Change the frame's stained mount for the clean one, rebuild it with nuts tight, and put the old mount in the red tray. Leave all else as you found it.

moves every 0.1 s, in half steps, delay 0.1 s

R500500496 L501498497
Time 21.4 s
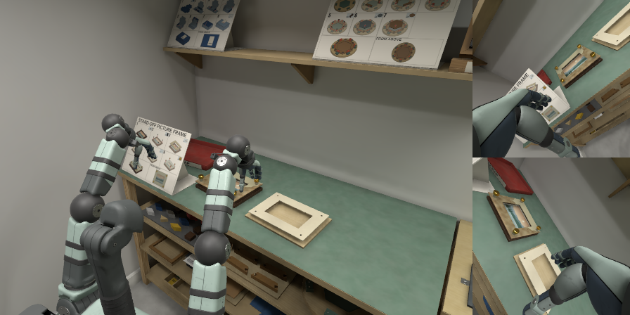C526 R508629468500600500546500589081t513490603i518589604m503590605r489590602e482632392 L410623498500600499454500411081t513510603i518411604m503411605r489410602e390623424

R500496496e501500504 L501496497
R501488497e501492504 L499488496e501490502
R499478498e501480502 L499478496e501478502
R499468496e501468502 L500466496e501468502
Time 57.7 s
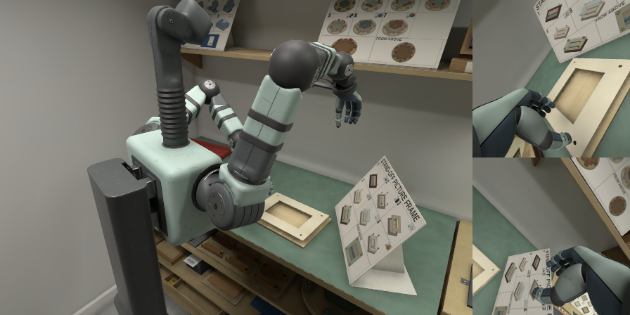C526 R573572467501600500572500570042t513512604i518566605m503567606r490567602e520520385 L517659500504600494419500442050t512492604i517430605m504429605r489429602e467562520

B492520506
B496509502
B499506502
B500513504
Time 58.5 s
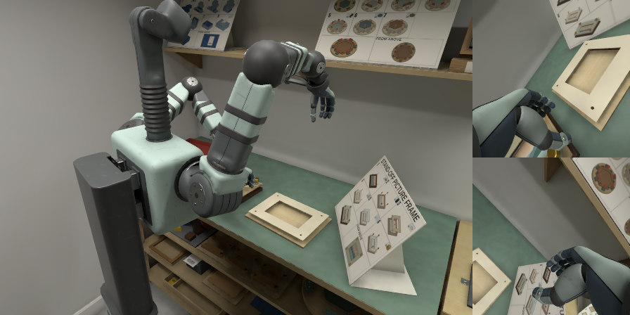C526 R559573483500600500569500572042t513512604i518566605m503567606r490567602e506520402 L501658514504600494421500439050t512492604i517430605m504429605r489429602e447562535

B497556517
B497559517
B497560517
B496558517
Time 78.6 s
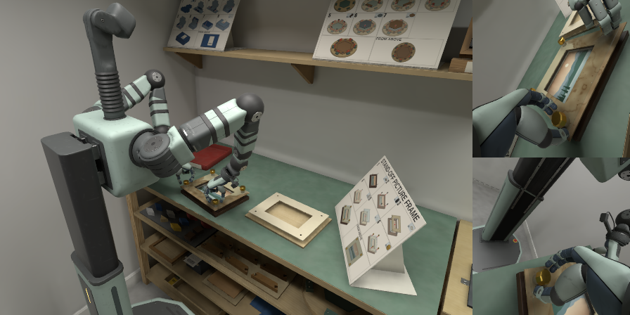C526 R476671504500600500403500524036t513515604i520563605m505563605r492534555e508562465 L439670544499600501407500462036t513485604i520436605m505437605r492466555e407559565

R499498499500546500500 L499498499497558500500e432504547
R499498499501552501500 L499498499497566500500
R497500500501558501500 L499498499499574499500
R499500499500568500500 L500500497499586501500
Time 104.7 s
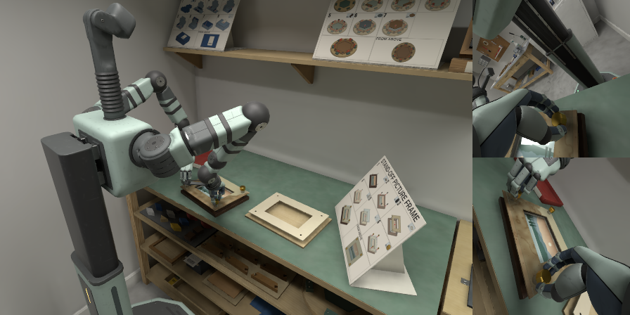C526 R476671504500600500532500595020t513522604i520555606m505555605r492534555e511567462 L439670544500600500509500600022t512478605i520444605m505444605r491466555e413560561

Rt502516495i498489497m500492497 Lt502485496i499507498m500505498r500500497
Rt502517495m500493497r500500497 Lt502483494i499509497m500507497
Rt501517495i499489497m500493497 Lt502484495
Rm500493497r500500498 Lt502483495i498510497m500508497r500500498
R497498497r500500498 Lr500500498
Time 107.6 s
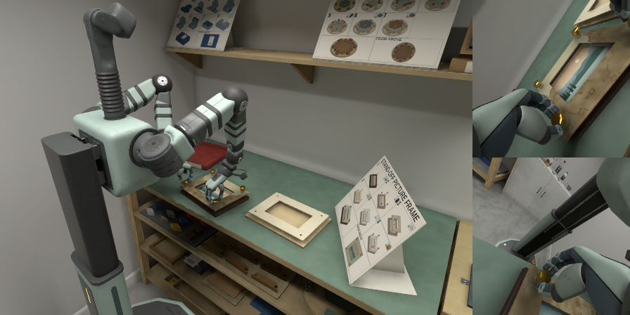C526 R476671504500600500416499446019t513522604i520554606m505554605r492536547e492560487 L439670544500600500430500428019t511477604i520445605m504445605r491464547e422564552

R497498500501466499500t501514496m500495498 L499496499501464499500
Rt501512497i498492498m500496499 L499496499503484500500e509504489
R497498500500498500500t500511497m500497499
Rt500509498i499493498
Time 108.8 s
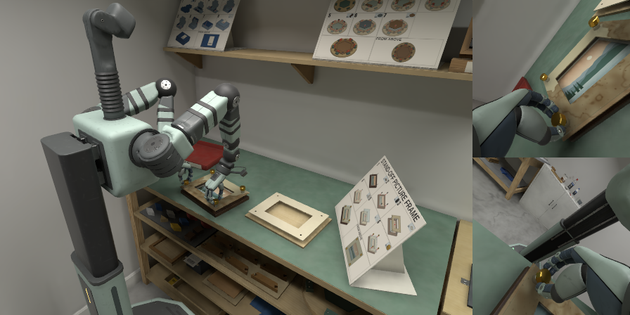C526 R476671504500600500417500445024t513520604i520557606m505556605r492536547e491560488 L439670544500600500432500427024t510479604i520443605m504442605r491464547e423565552

R499500499500552500500t500493500i499508499m500507500r500499504 L494500500500552500500t501506500m500494500r500501504e435476563
R499498499500550500500t500496500i500505499r500498505 L496500498500550500500t502504500i500496500m501496500r500501504e424478568
R499498499500546500500r500499505 L497498497500548500500i500498500m501498500r500501505e417484566
R497498497500546500500r500499504 L497498500500548500500e421490556
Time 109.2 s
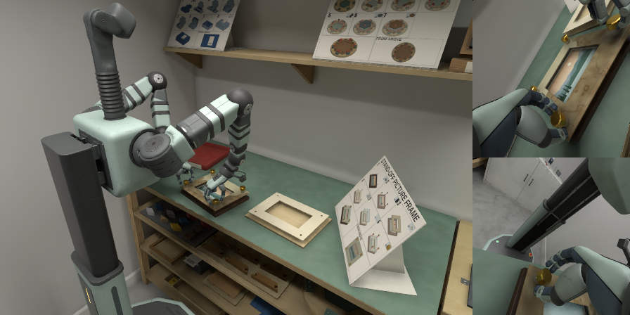C526 R476671504500600500402500479036t513515604i520564605m505563605r492534553e501561477 L439670544500600501410500456035t512484604i520437605m505437605r491465552e409561564

R497498497500546500500 L499500499499548501500r500501503e436496543
R499498499501556499500 L500498497499558501500e451494529
R500500497501568499500 L499498499499572501500r500500501e452498525
R500498497501578501500i500499500 L499498499499582499500
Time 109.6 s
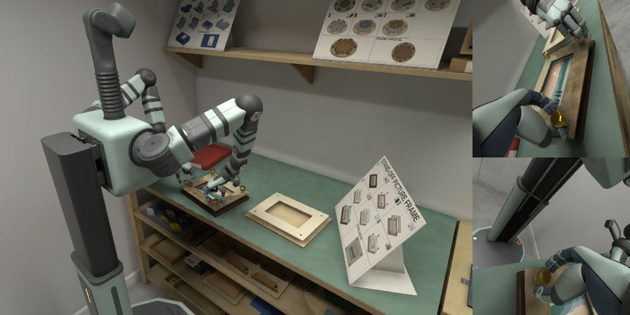C526 R476671504501600500402501522036t513515604i520564605m505563605r492533555e508563464 L439670544499600501400499498036t512485604i520437605m505436605r491466555e397559571

R499498499501588501500 L499498499499592499500
R499498499500596500500 L499500499499598501500
R500498497500600500500 L499500499499600501500
R500500497500600500500 L499500499499600501500
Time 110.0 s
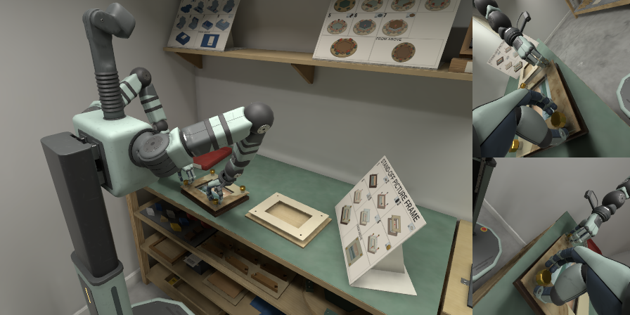C526 R476671503500600499440500580036t513515604i520563605m505563605r492533555e514566449 L439670544500600500423500564036t512485604i520437605m505436605r491466555e396559572

R500500497501598499500e511528474 L499498499499600501500
R499500499501594499500 L499498499499596501500
R499498499501578499500 L497498497499578501500
R497498500501562499500e491494558 L496500498501562501500
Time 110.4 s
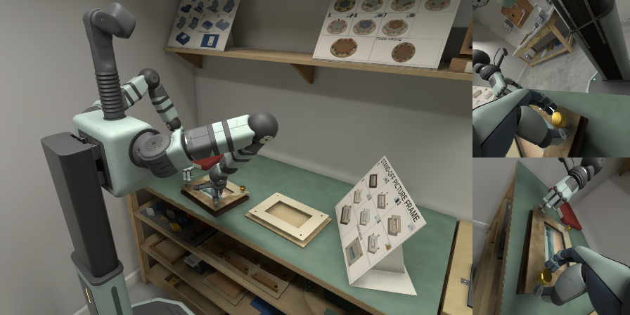C526 R476671503500600500503500600036t513515604i520563605m505563605r492533555e515570448 L439670543500600500481500598036t512485604i520437605m505436605r491466555e407560565

R497500500500556500500 L496500498500556500500
R497500500500540500500 L496500498499540501500
R499498501
hold
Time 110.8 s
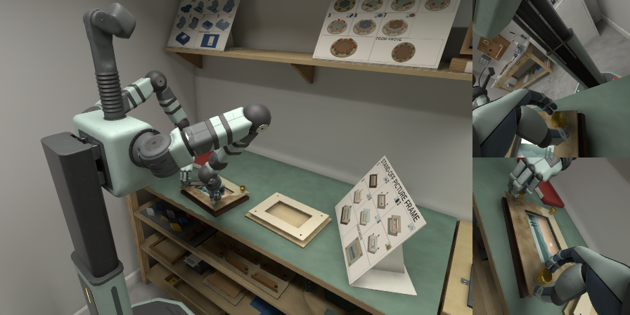C526 R476671503500600500531500595036t513515604i520563605m505563605r492533555e511568461 L439670544500600500509500600036t512485604i520437605m505436605r491466555e413560560

L499498499501500499500
hold
Rm500499500 L499498499m500501500
Rt500504500i500496500m500496500 Lt500496500i500504500m500505500
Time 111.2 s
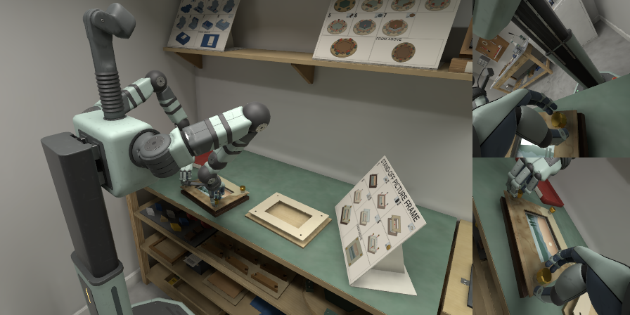C526 R476671503500600500531500595036t513515604i520563605m505563605r492533555e511567461 L439670543500600500509500600036t512485604i520437605m505436605r491466555e413560560

Rt500505500m500495500 Lt500495500i500505500
Ri500496500m500495500 Li500505500m500505500
Rt500504500i500496500m500495500 Lt500496500i500505500m500505500
Rt500504500i500496500m500496500 Lt500496500i500505500m500505500
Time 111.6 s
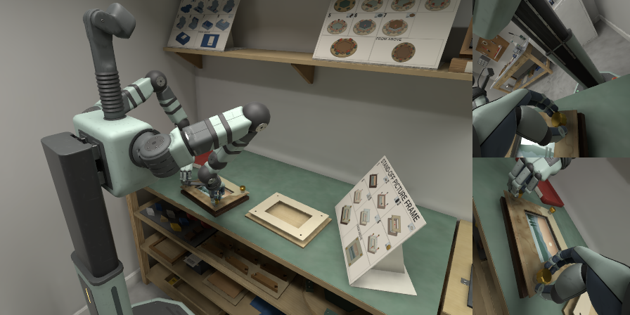C526 R476671503500600500531500595025t513520604i520558605m505557605r492533555e511567461 L439670543500600500509500600025t513480604i520442605m505443605r491466555e413560560

Rt500504500i500496500 Lt500496500m500503500
Rt500499500i499500500m500499500 Lt500497499i500501499m500502499
Rt500505499i499498500m500497499 Lt501490498i499504499m500505498r500500498
Rt501512496i499494498m500493497r500501498 Lt502483495i499507498m500508497
Rt501517494i499491497m500491496r500500497 Lt502483495i499508498m499508497r500500498
Rt501516495 Lt502482494i499510497m499509496r500500498
Ri499491498m500491497r500500498 Lr500500498
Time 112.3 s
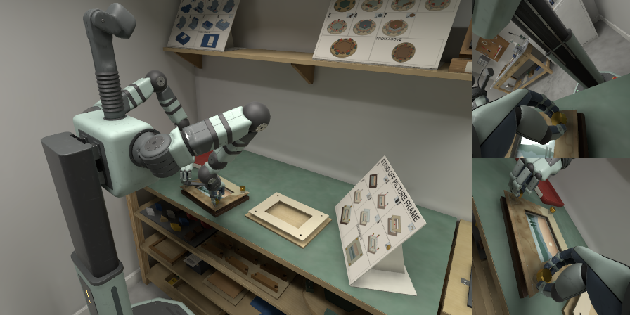C526 R476671503500600499531501595018t513524603i520556605m505555605r492534553e511568461 L439670544500600500509500600019t513477604i520445605m505446605r491466553e413560560

Rr500500498 L499500499r500500498
Rr500500498 Lm500509497r500500498
Rr500500498
Lt501483495r500499498
R496498498500484500500t502516495r500501498 L499498499500482500500
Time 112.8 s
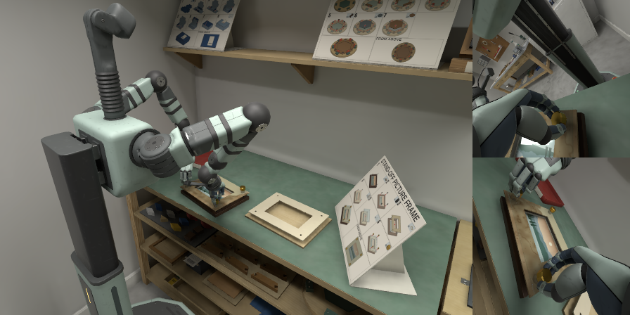C526 R476671503500600500531500595018t513524604i520555605m506554605r492534550e511568461 L439670544500600500509500600019t513477604i520445605m505446605r491466550e413560560

R496498498500460500500 L499500499500460500500
R497496500501446499500 L497500497500446500500i498509498m500508497r500499498
R497496500501438499500 L496500498501438499500
R496498501500422500500r500501499 L496500498501422499500t502484496i498507498m500506498
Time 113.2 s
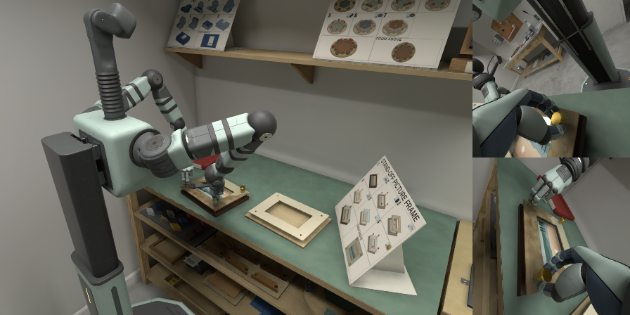C526 R476671503500600500495500600018t513524604i520555605m505554605r492535548e515570448 L439670543500600501473499596019t512477604i520446605m505447605r491464547e406559566

R496496501500406500500 L497500500499406499500t502486496
R494496500500400500500 L497500500499400499500t502487496i499506498m500505498
R494496500500400500500 L497500500501400499500t502488497i499505499
R494496500500400500500t502515496i499493498m499493497r500501499 L497500500501400499500
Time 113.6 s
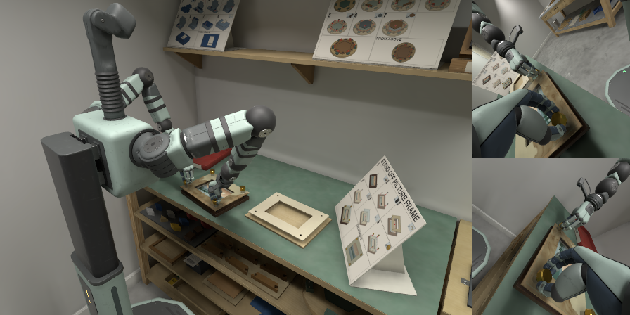C526 R476671504501600500430500572018t513523604i520555605m505554605r492536547e513565451 L440670543500600500416500554019t512478604i520446605m505447605r491464547e395559572

R494496500500402500500t502514496 L496500498501402499500t503485496i499506498
R494496500499410501500t501513496i499494498m500494497 L496500498501412499500
R496496498497420500500t500513497m500495498 L496500498501420499500e535506484
R494498497500432500500 L497500497501430499500i499507498m500506498e539508483
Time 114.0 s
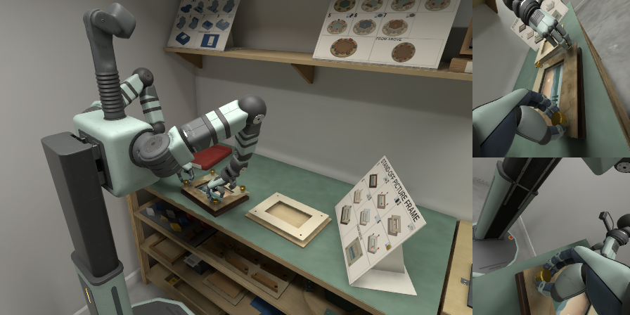C526 R476671504500600500401500512019t514523604i520555605m505553605r492536546e506562468 L439670544499600500401500489019t512477604i520445605m505446605r491464547e398559571

R494496497500444500500t500515496i499493498m500494498 L497500497501442499500t503484496i499508498m500507498e549508476
R496496498500452500500t500516495 L497500497500452500500t503483495m500508497e561506463
R496498498500454500500 L499500496500454500500t503484495i498509497e573508449
R497498497500452500500t499515496 L499500496500452500500t503486496i498508497m500507497e579518438
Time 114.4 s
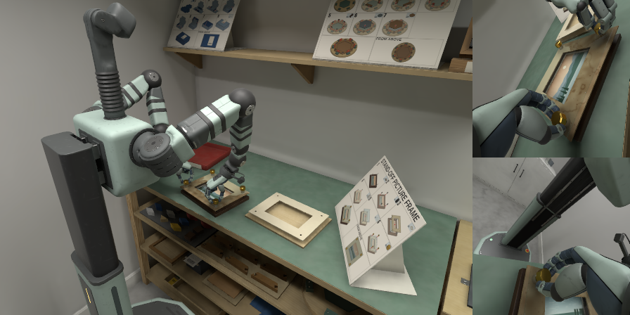C526 R476671504500600500404500473018t514523604i520555605m505553605r492536546e499561479 L439670544500600499412500452019t512477604i521445605m505446605r491464547e410561564

R497496497499450499500 L500498497503448500500t503488497i498507498e579522432
R496496498499448499500t499513496i499494498m500495498 L500498497503446500500e568528438
R497498500500448500500 L499498496501444499500t504486496i499508498
R497498500500462500500t499512497m500496498 L500498497501458499500
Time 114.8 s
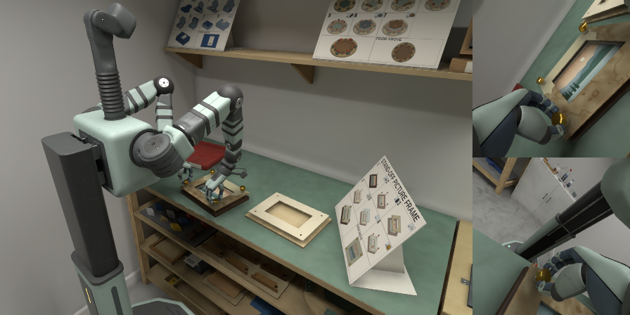C526 R476671504500600500421500439018t514523604i520555605m505553605r492536546e488559490 L439670544500600499437500422019t512477604i520445605m505446605r491464547e424565550

R497496500501482499500 L500498497503480500500e515508484
Rt499513496m500495497
Rt499514495i499493498m500494497
Rt499515495 Lt504488497i498507498m500506498
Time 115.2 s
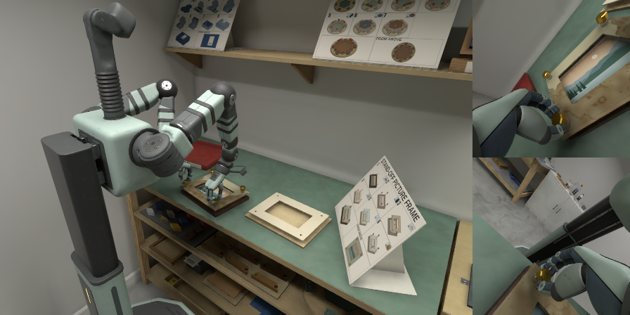C526 R476671504500600500427500432018t514524604i520556605m505553605r492536546e486559492 L439670544500600500444500417019t512477604i520446605m505446605r491464547e426566548

Rt499507498i499496499m500497499 Lt502494499i499503499m500503499
R497496497t500499500i499500500m500500501 L499498496t500500499i501500500m499500500
Ri500501500m500501500 Lt500501500i500499500m500499500
Rt500499500 Li500499500
Ri500501500m500501499 Lt500501500i500499500m501499500
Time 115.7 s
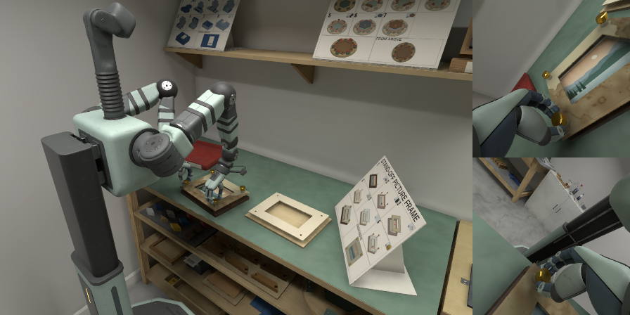C526 R476671504500600501426500432022t514521604i520557605m505555605r492536546e486559492 L439670544500600500444500417023t511479604i520444605m505444606r491464547e426566548

Rt500499500i500501500m500502500 Lt501501500i500499500
Rt500495500i500505500m500506500r500500501 Lt501505500i500495500m500495499r500500501
Rt499493500i500506500m500508500r500499504 Lt501506500i500493500m500491499r500501504
Rt499495500r500497505 Lt501504500m500493499r500502505
Rr500498506 Lm500497500r500502506
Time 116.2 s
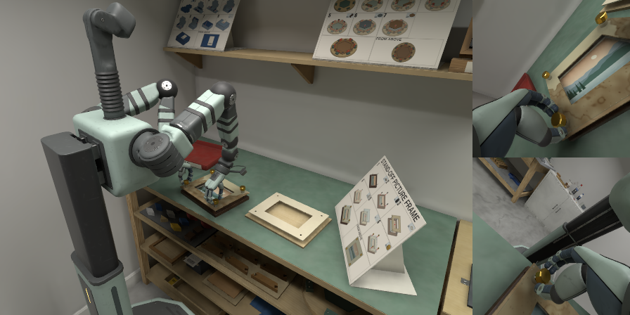C526 R476671504500600500426500433033t514516604i520562605m505562605r492536549e486559492 L439670544500600500444500417034t512484604i521438605m505437605r491465550e426566547

R499500499 Li499499500
Rr500500504 Lr500500503
hold
hold
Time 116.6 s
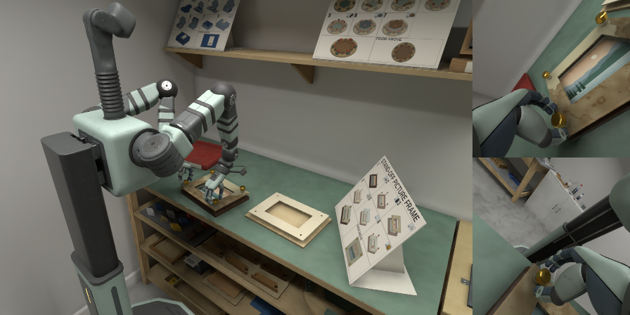C526 R476671504500600500426500433036t513515604i520564605m505564605r492534555e486559492 L439670544500600500444500417036t513485604i520436605m505436605r491466555e426566547

R499498499500514500500 L499498499500514500500
R499498499500536500500 L499500499499536501500
R499498499500550500500 L499500499499550501500e448486562
R499500499500554500500 L497500500500554500500e435476563
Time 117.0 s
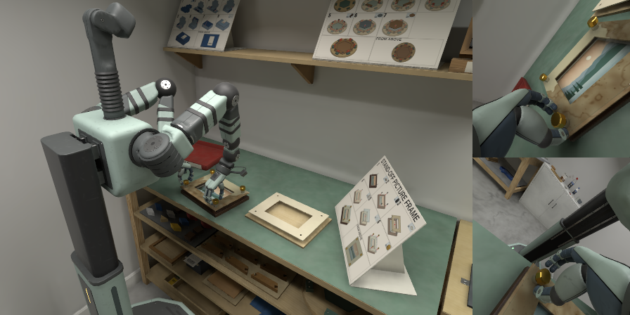C526 R476671504500600500415500447036t513515604i520564605m505564605r492534555e493559486 L439670544499600500431499428036t513485604i520436605m505436605r491466555e421565555

R499500499500550500500 L496500498500552500500e425474564
R499498499500548500500 L496498498500550500500e417482566
R497496500500546500500 L496498498500548500500e420490561
R499498499500546500500 L499498499500548500500e432496547
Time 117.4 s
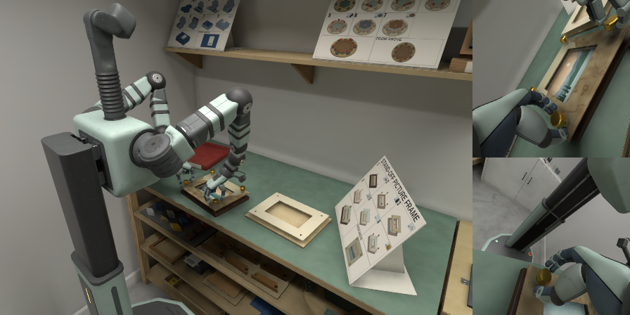C526 R476671504500600500402500482036t513515604i520564605m505564605r492534555e501561476 L439670544499600501409500458036t513485604i520436605m505436605r491466555e405560567

R497500497501554501500 L500498497499556501500e445494532
R500500497501566501500 L500498497497568500500e449496525
R500498497500576500500 L500498497497578500500
R500498497500586500500 L499498499500590500500
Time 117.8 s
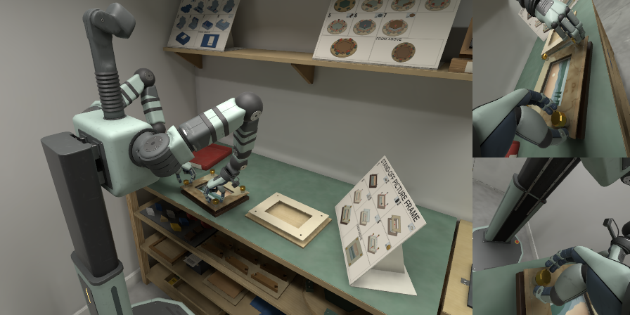C526 R476671504500600500406500533036t513515604i520564605m505564605r492534555e509563462 L439670543499600500400499510036t513485604i520436605m505436605r491466555e395560572

R499498499501594499500e530520421 L499498499500598500500
R500498497501598499500 L499500499499602501500
R500498497501600501500 L499500499499602501500
R500500497501600501500 L499500499499600501500
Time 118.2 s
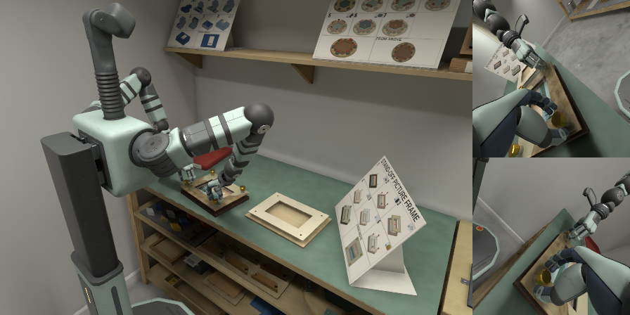C526 R476671503500600500444500583036t513515604i520564605m505564605r492534555e514567447 L439670544500600501427500568036t513485604i520436605m505436605r491466555e397559571

R499500499500598500500 L497498497499598501500
R499498499501582499500 L497498497499582501500
R499500499501564499500 L497500497499564501500
R497500500499556499500 L496500498500556503500
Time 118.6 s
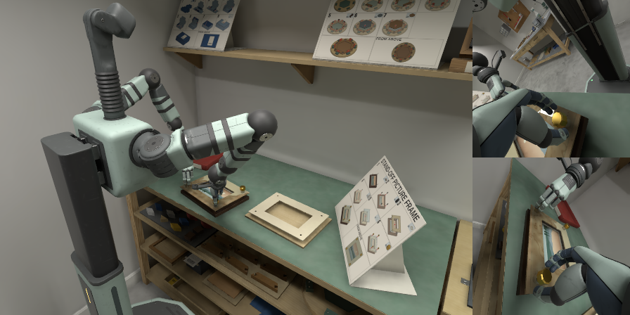C526 R476671503499600500506500600036t513515604i520564605m505564605r492534555e514570451 L440670543500600500484500599036t513485604i520436605m505436605r491466555e409560564

R497500500499544499500 L497498500500544500500
R499496501501524499500 L497498500500524500500
R497498500
hold
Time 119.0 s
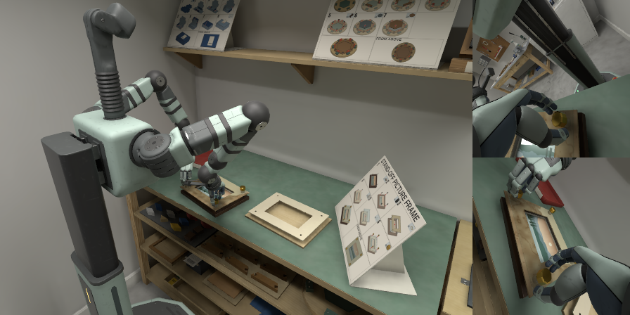C526 R476671503500600500532500595036t513515604i520564605m505564605r492534555e511567462 L439670544500600500511500599036t513485604i520436605m505436605r491466555e413560560

hold
Rt499503500i500497500m500497500 Lt500497500i500503500m500503500
Rt499505500i500495500m500495500 L497500500t500495500i500505500m500506500
Li500505500m500505500
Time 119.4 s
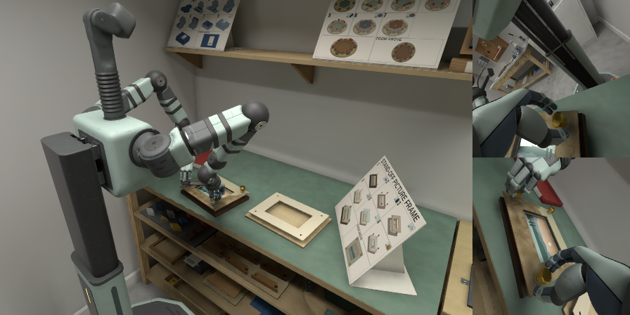C526 R476671503500600500532500595033t513516604i520562605m505562605r492534555e511567463 L439670543500600500510500599033t513483604i520438605m505437605r491466555e413560560

Rt500504500i500495500m500495500 L497500500t500496500i500505500m500505500
R497498500t500503500i500495500m500495500 Lt500497500i500505500m500505500
Rt500503500 Lt500497500
Rt500504500i500499500m500499500 Lt500499500i500501500m500501500
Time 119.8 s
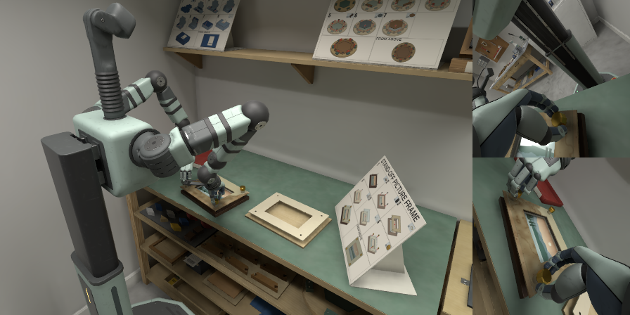C526 R476671503500600500532500595023t512521604i520557605m505556605r492534555e510566463 L439670543500600500510500599023t513480604i520444606m505444605r491466555e413560560

Rt500502500i499498500m500499500 Lt500492498i500504499m500502499r500500499
Rt501508498i499495498m500495498r500500498 Lt501485496i499507498m500506498r500500497
Rt501515496i499491498m499492497 Lt501483495i499509497m499507497
Rt502517495i499490497m499491496r500500497
R497500500t502517495m500491497 Lt502483495i499510497m500508497r500500498
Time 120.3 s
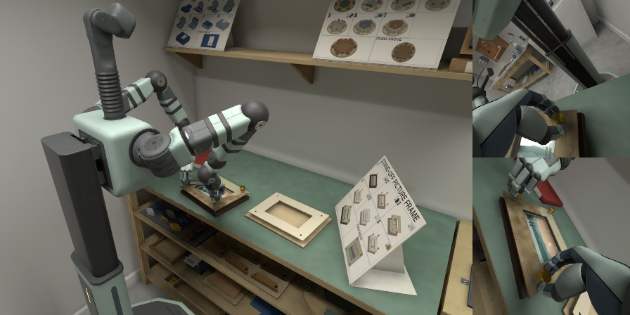C526 R476671503500600500532500595019t512523604i520555605m505555605r492534553e510566463 L439670544500600500510500599019t512477604i520445605m505446604r491466552e413560560

Ri498490497m500491497r500500498 L496498498r500500498
Rr500500498 Lr500500498
R497498503r500500498 L496500501r500499498
hold
R497498500500490500500r500500498 L496500501500488500500r500499498
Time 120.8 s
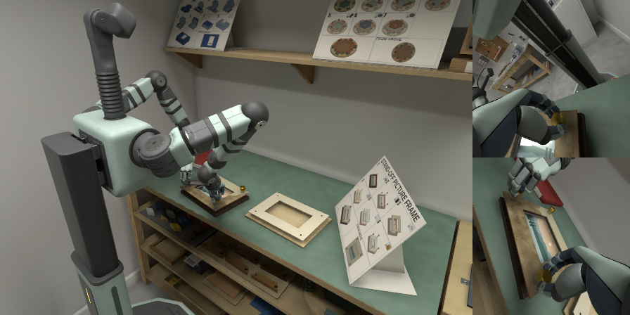C526 R476671503500600500532500595019t512523604i520554605m505554605r492534550e510566464 L439670543500600500510500599019t513477604i520446605m506446605r491465550e413560560

R497498500500468500500 L496500501500468500500
R497498500500450500500 L497500500501450499500
R497498500501444499500t501515496i499492498m500493498r500501498e518512431 L497498500501442499500r500499499
R496498501501430499500m500494498 L496498501499428499500
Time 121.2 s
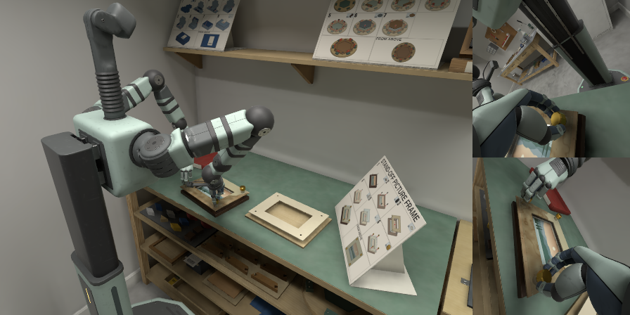C526 R476671503500600500501500600019t513523604i520554605m505554605r492534548e515569450 L439670543500600501478499598019t512477604i521446605m506446605r491465548e406559565

R497498503500412500500 L496500501499412499500e437502541
R497498503500400500500t500513496i499493498r500501499 L496500501501402499500
R496498501500398500500t500512496i499494498m500495498 L496500501501400499500t505483495m499508497r500500499
R496498501500400500500t499511497i499495499m500496499 L496500501501400499500
